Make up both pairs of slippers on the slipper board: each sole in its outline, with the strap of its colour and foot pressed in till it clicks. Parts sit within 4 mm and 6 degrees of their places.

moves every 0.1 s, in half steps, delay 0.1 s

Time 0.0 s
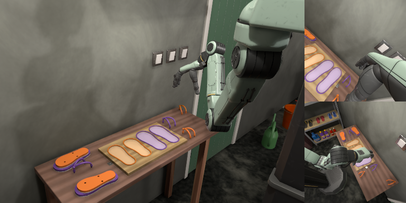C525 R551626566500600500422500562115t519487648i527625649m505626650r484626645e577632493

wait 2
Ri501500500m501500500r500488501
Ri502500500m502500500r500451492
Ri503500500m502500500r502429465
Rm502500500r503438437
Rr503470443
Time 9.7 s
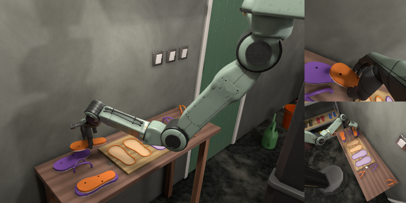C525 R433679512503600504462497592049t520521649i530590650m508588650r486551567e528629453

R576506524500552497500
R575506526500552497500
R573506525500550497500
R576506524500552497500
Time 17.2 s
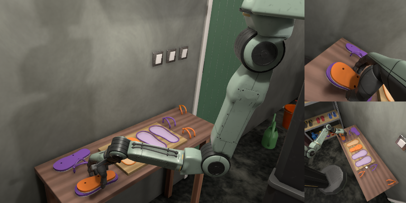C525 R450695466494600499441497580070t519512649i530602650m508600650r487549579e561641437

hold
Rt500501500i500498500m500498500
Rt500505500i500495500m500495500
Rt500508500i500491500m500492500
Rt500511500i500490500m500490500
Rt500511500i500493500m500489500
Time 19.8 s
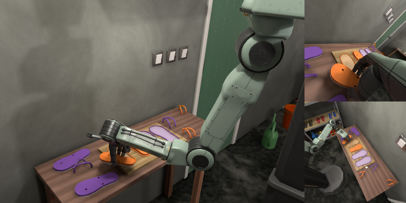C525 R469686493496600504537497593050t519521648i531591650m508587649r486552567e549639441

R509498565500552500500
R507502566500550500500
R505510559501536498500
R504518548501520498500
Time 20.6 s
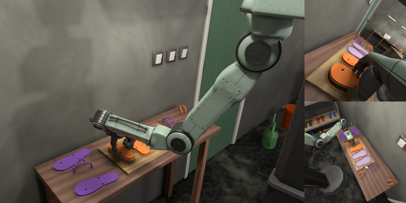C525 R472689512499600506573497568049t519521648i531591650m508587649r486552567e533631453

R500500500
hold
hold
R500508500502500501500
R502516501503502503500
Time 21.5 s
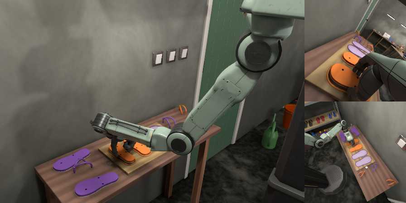C525 R472693512497600508575497567049t519521648i530590650m508587649r486552567e533631452

R500502500
hold
R500500500
hold
Rt501508500i500496500m500497500
Rt500503500i500499500m500499500
Rt500499500i500501500m500501500
hold
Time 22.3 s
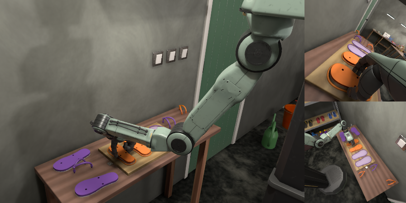C525 R472693512497600508575497566049t519520649i530591650m508587649r486552567e533631452

Rt500499500i500501500m500501500
Ri500501500m500502500
Rt500498500i500503500m500504500
Rt500494500i500506500m500511500r500498503
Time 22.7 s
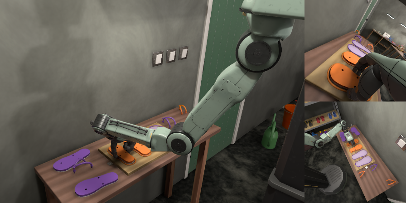C525 R472694512497600508575497566053t519518649i530592650m508588649r486552567e533631452

Rt501490500i500510500m500517501r500497507
Rt501489500i500511500m500519501r500497508
Rt501490500i500511500r500498508
Rt500495500m500505500r500499506
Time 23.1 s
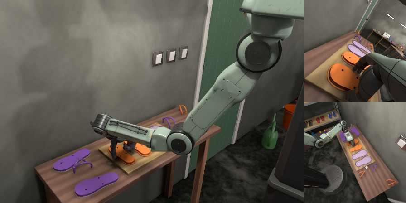C525 R472694512497600508575497566075t519509649i530602650m508604650r487549573e533631452

Ri500503500
hold
R500498500
R500486500
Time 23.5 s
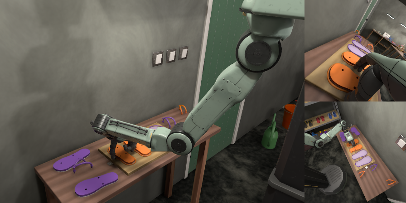C525 R472694512497600508575497566086t519504649i530608650m508609650r487548579e533631452

R497474500500496500500
R478468498498480499500
R458470494497462497500
R447476492498450496500
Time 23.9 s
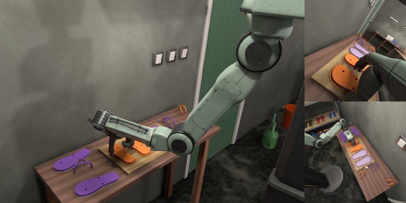C525 R468688512497600507567497574085t519504649i530608650m508609650r487548579e533631452

R441484493498444496500
R438490493498442496500
R438490493498442499500
R438492493498442499500
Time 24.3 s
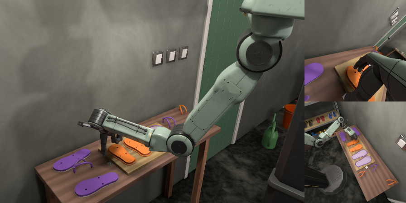C525 R455685510498600504531497595085t519504649i530608650m508609650r487548579e533631450

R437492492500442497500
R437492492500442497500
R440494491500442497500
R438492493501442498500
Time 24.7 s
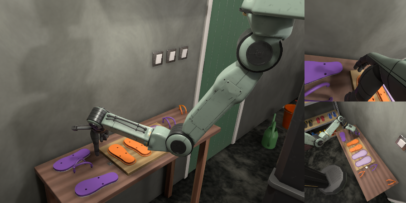C525 R442683508500600503487497599085t519504649i530608650m508609650r487548579e532631450

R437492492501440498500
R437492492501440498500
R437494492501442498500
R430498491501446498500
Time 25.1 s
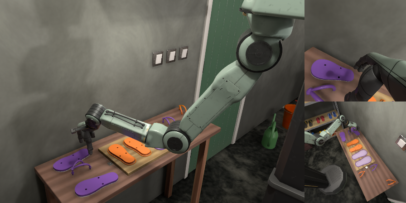C525 R428681506502600504444497583085t519504649i530608650m508609650r487548579e529629452

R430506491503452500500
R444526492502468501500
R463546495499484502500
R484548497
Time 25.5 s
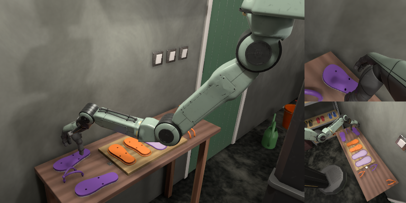C525 R414685505502600506422498563085t519504649i530608650m508609650r487548579e521624456

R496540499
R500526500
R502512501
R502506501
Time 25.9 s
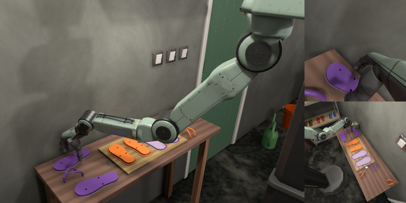C525 R413692504501600506421497562085t519504649i530608650m508609650r487548579e519622457

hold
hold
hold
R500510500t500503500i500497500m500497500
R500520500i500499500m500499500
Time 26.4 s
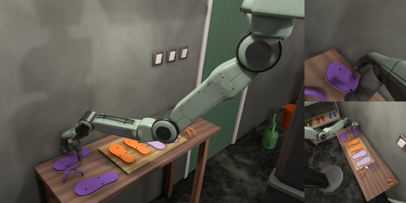C525 R413693505501600506421497562085t519504649i530608650m508609650r487548579e519622457

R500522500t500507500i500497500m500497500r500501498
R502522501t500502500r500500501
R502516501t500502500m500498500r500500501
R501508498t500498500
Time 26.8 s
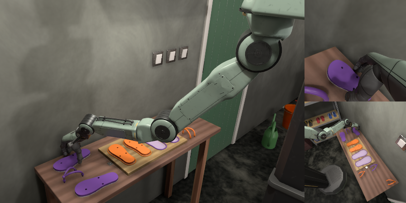C525 R413698505501600506421497562078t519509649i530605650m508606650r487549578e518621457

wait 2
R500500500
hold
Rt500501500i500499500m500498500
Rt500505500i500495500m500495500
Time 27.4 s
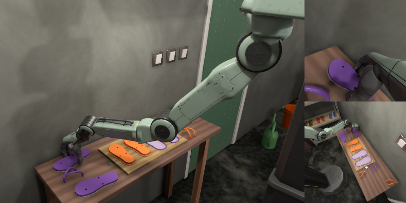C525 R413699505501600506421497562079t519507649i530605650m508605650r487548580e518621457

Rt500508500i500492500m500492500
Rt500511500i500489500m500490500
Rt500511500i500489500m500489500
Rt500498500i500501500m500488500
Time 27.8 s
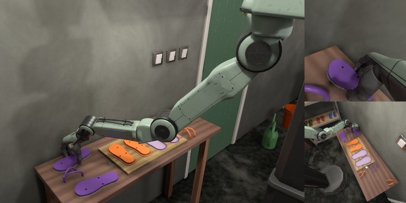C525 R413699505501600506421497562064t519514649i531598650m508596650r487548580e518621457

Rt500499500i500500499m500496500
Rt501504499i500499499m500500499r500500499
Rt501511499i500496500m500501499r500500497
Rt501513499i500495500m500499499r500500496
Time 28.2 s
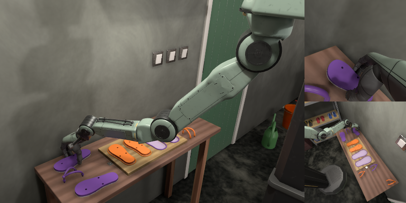C525 R413699505501600506421497562063t519513649i531597649m508593650r487548579e518621457

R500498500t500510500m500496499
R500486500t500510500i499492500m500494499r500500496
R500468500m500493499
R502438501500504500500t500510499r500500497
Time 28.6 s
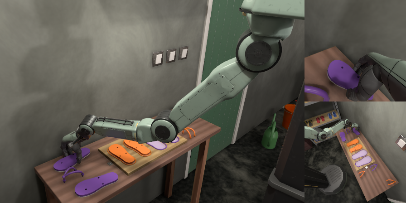C525 R413696505501600506421497562059t519516649i531596650m508592650r487548575e518621457

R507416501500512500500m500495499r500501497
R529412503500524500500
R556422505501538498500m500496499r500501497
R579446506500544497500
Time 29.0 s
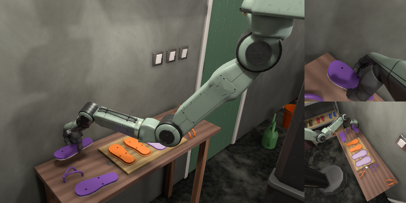C525 R418679505501600506430497572057t519517649i530595650m508591650r487549571e522624455

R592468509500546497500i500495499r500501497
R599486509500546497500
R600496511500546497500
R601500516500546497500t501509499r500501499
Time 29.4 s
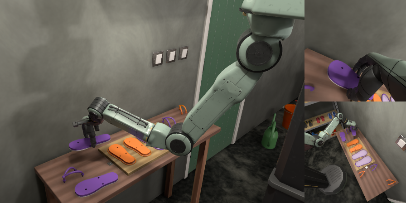C525 R438673507503600505459497591057t519517649i531594650m508591650r487550568e532631451

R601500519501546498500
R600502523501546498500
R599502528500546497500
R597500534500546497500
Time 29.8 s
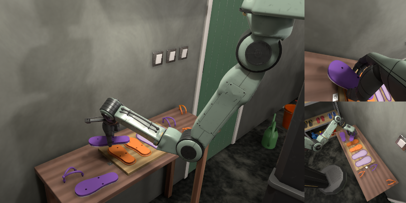C525 R460673511504600503492497600056t519517649i531594650m508591650r487551567e542636448

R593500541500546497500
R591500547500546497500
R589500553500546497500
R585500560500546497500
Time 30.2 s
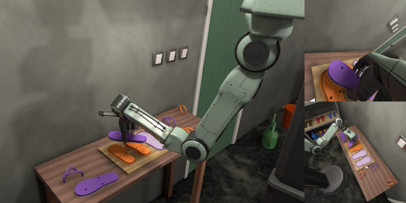C525 R480673520505600501526498596056t519517649i531594650m508591650r487551567e547637450

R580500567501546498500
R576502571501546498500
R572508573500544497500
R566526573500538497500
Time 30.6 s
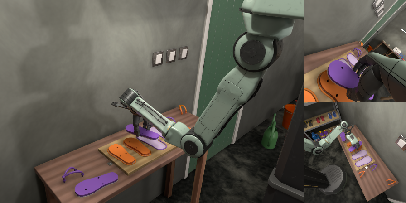C525 R498674534505600499557498582056t519517649i531594650m508591650r487551567e548636456

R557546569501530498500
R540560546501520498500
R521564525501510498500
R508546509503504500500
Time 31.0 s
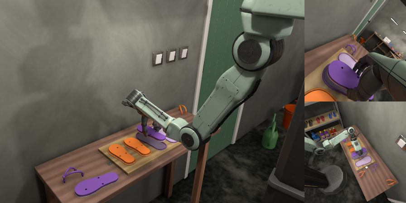C525 R508684546506600497572498569056t519517649i531595650m508591650r487551567e547634463

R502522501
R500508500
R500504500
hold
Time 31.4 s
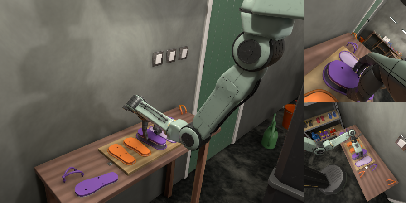C525 R509689547506600498573497568056t519517649i531595650m508591650r487551567e547634464

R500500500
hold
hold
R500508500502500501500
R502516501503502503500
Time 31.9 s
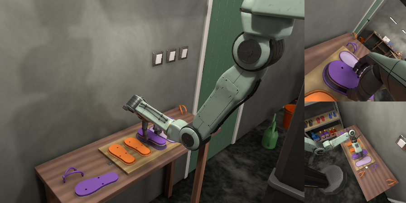C525 R509689547505600498573497568056t519517649i531595650m508591650r487551567e547634464

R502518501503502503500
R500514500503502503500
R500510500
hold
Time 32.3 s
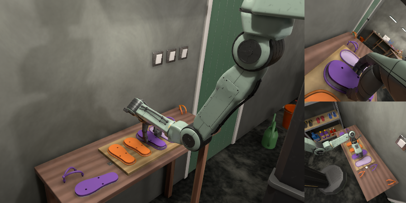C525 R509693547504600501574497567056t519517649i531595650m508591650r487551567e548635463

R500502500
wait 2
Rt501507500i500496500m500497500
Rt500502500i500499500m500499500
Rt500499500i500501500m500501500
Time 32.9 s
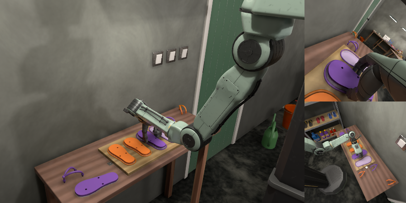C525 R509694547503600501574497567057t519517649i531595650m508591650r487551567e548635463

hold
Rt500499500i500501500m500501500
Rt500499500i500501500m500501500
Rt500497500i500503500m500503500
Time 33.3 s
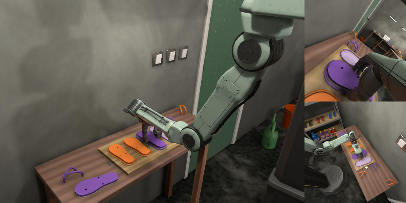C525 R509694547503600501574497567060t519515649i531597650m508593650r487551567e548635463

Rt500494500i500507500m500510500r500499503
Rt501490500i500509500m500515500r500498507
Rt501488500i500510500m500513500r500498509
Rt501493500i500506500m500507500r500498508
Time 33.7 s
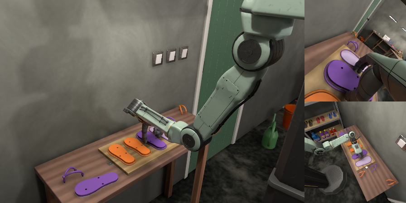C525 R509694547504600501574497567078t519508649i531604650m508604650r487550572e548635463

Rt500498500i500502500r500499505
R500496500r500500503
R500486500
R498476496r500500501
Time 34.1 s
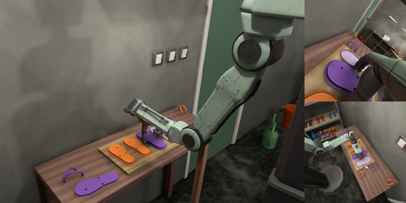C525 R509693547504600501574497567086t520503649i531608650m508608650r487548579e548635463

R484472479500492500500
R471472457500482500500
R459482440502470501500
R450492429502462501500
